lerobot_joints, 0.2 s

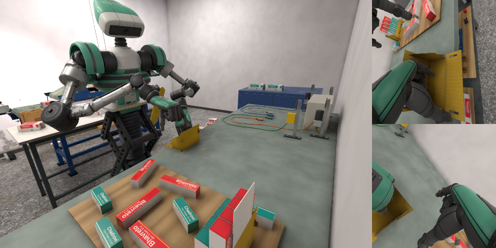R joints 31 40 -39 123 22 -73 30, 492 -110 131, 25 -3 -97, 91 36 22, 72, tips 15 -12 123, 16 105 124, 6 44 74, -10 40 66, -22 39 60. L joints 43 34 -66 111 30 -65 10, 438 9 21, 19 18 -97, -57 82 3, 62, tips 18 9 123, 18 -92 127, 6 -43 74, -10 -40 66, -21 -39 60. Torso joints 332. Base. Camera 965 -585 376, -62 71 -33, 76 64 -5
{"right_j1.pos": 31.5, "right_j2.pos": 40.5, "right_j3.pos": -39.2, "right_j4.pos": 123.4, "right_j5.pos": 22.1, "right_j6.pos": -72.7, "right_j7.pos": 30.2, "right_grip.pos": 74, "right_thumb_x.pos": 15.3, "right_thumb_y.pos": -12.2, "right_thumb_z.pos": 123.0, "right_index_x.pos": 15.6, "right_index_y.pos": 105.1, "right_index_z.pos": 123.9, "right_middle_x.pos": 5.9, "right_middle_y.pos": 43.6, "right_middle_z.pos": 74.5, "right_ring_x.pos": -9.5, "right_ring_y.pos": 39.8, "right_ring_z.pos": 66.5, "right_little_x.pos": -21.6, "right_little_y.pos": 39.2, "right_little_z.pos": 59.9, "left_j1.pos": 43.4, "left_j2.pos": 33.7, "left_j3.pos": -66.2, "left_j4.pos": 111.3, "left_j5.pos": 30.1, "left_j6.pos": -64.8, "left_j7.pos": 9.6, "left_grip.pos": 64, "left_thumb_x.pos": 18.2, "left_thumb_y.pos": 9.2, "left_thumb_z.pos": 123.0, "left_index_x.pos": 17.5, "left_index_y.pos": -92.0, "left_index_z.pos": 126.9, "left_middle_x.pos": 6.2, "left_middle_y.pos": -43.1, "left_middle_z.pos": 74.1, "left_ring_x.pos": -9.7, "left_ring_y.pos": -40.3, "left_ring_z.pos": 65.9, "left_little_x.pos": -20.9, "left_little_y.pos": -38.5, "left_little_z.pos": 60.2, "t1.pos": 332.2, "forward.pos": 0.0, "left.pos": 0.0, "turn_left.pos": 0.0}

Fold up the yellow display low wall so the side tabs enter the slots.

{"right_j1.pos": 23.1, "right_j2.pos": 58.4, "right_j3.pos": -36.1, "right_j4.pos": 131.7, "right_j5.pos": 38.4, "right_j6.pos": -56.4, "right_j7.pos": 13.1, "right_grip.pos": 75, "right_thumb_x.pos": 15.3, "right_thumb_y.pos": -12.1, "right_thumb_z.pos": 123.0, "right_index_x.pos": 15.7, "right_index_y.pos": 104.8, "right_index_z.pos": 124.0, "right_middle_x.pos": 6.0, "right_middle_y.pos": 43.6, "right_middle_z.pos": 74.4, "right_ring_x.pos": -9.5, "right_ring_y.pos": 39.8, "right_ring_z.pos": 66.3, "right_little_x.pos": -21.5, "right_little_y.pos": 39.3, "right_little_z.pos": 59.8, "left_j1.pos": 46.9, "left_j2.pos": 32.6, "left_j3.pos": -66.1, "left_j4.pos": 110.0, "left_j5.pos": 36.7, "left_j6.pos": -71.6, "left_j7.pos": 6.3, "left_grip.pos": 72, "left_thumb_x.pos": 15.5, "left_thumb_y.pos": 11.5, "left_thumb_z.pos": 122.6, "left_index_x.pos": 15.5, "left_index_y.pos": -103.0, "left_index_z.pos": 124.9, "left_middle_x.pos": 6.2, "left_middle_y.pos": -43.1, "left_middle_z.pos": 74.0, "left_ring_x.pos": -10.4, "left_ring_y.pos": -40.3, "left_ring_z.pos": 65.7, "left_little_x.pos": -20.6, "left_little_y.pos": -38.5, "left_little_z.pos": 60.1, "t1.pos": 332.4, "forward.pos": 0.1, "left.pos": 0.1, "turn_left.pos": 0.0}
